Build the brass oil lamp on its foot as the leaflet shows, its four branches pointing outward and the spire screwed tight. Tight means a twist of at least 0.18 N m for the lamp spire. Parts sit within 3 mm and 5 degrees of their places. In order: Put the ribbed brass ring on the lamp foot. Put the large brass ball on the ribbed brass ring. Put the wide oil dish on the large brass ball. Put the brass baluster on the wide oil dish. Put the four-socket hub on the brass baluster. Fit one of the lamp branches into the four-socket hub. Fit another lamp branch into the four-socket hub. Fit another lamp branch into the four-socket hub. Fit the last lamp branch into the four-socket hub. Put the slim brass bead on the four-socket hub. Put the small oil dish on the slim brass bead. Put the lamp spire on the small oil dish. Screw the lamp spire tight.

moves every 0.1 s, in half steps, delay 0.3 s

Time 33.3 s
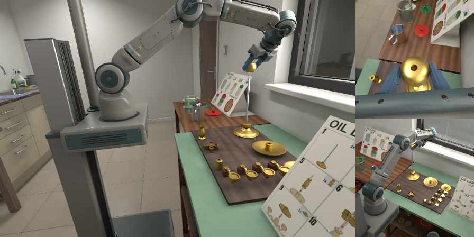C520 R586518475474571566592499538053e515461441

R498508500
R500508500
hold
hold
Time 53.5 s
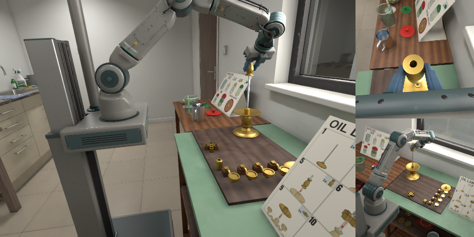C520 R586519475492571570599499513035e507452441

R499588498
R499590498
R499588498e527538507
R500586498
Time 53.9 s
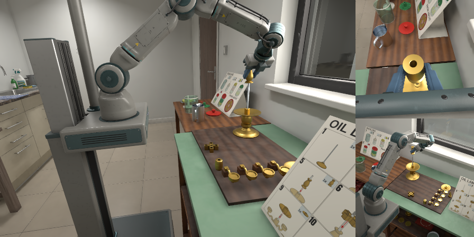C520 R586528475492571570599499513035e510455441

R500580500
R500564500
R499544498
R499524498
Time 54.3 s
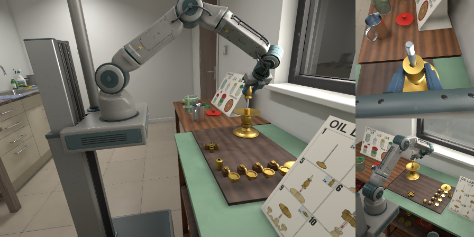C520 R586549475492571570599499513035e516463441

R500512500500502500514
hold
hold
hold
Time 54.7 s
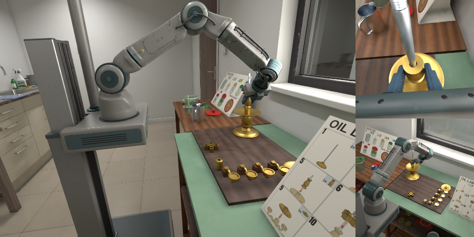C520 R587559475492571570599499513035e519468441

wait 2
R500484484
R502472468
R498476458
R488494458498500500504
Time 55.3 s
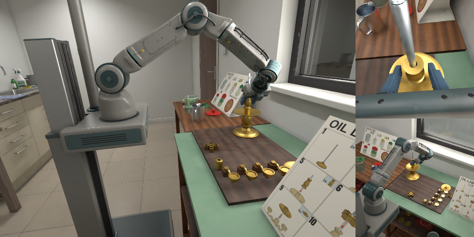C520 R587560475492570571599499512049e519468441

R469518445496504501500
R449536425494508500508
R426552417492512500500
R411562426490514500508
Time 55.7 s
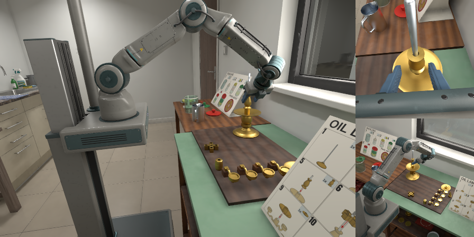C520 R586556469493571570599499512051e518466438

R398566439488516499500
R390566446487518501507
R388564447487518501500e481476485
R389562447487516501504
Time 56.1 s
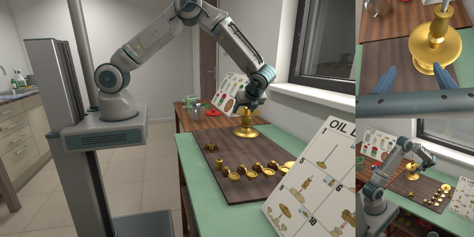C520 R572566453498574567600499504069e514460432

R397558451489512501500
R408552456491508502500
R436544467
R463534482
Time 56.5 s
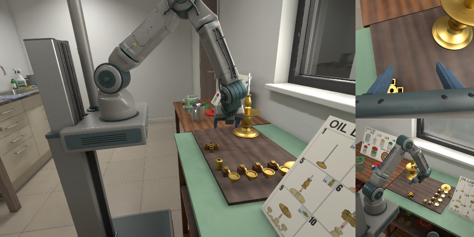C520 R550579443506580560600499492080e510455428

R485520492
hold
hold
hold
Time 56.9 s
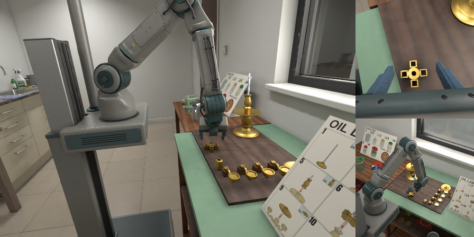C520 R536589436508582557599499488080e511457422

R502516500
R502532500
R502542500
R502538500
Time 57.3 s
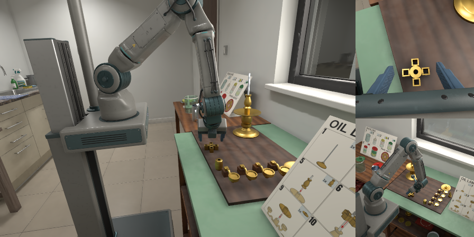C520 R535589436508582557599499488080e511458421

R500528500
R498516500
R500506500
R500502500
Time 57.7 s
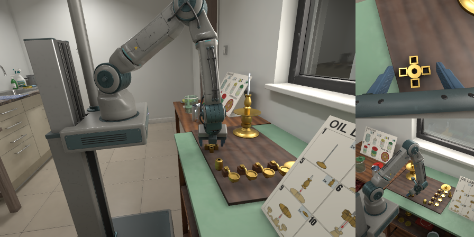C520 R536597436508582557599499488080e515464419

hold
R500500500500502500460
R500500500500502500460
R500500500500500500460
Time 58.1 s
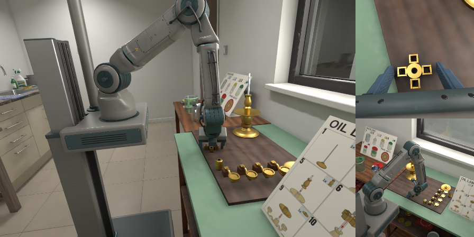C520 R535599436508582557599499488080e516466418

hold
hold
hold
R500500500500500500460
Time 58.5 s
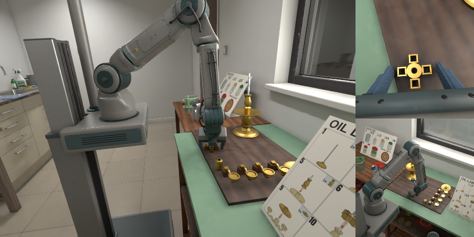C520 R535599436508582557599499487080e516466418

R500500500500500500490
R500500500500500500490
R500500500500500500490
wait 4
R503474503
R512446509
R530416522
R544400532
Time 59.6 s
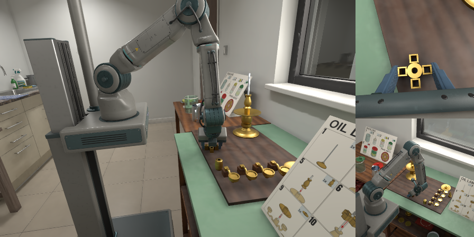C520 R535599436508582557599499488061e516466418

R554390540
R555388543500498500500
R553386544500494498500
R549384541502490499500
